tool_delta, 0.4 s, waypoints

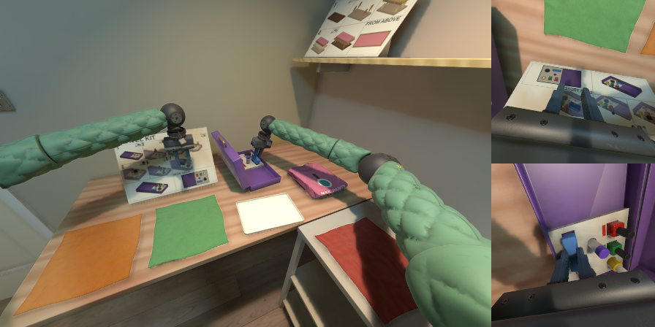R 64 491 830, -27 96 1, -87 -24 -43, 16. L -271 389 609, 0 100 0, -95 0 -32, 32. Base. Camera 541, 0 54 84, 100 0 0

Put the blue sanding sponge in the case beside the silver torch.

R501499504500510501499 L500501501 B500500500
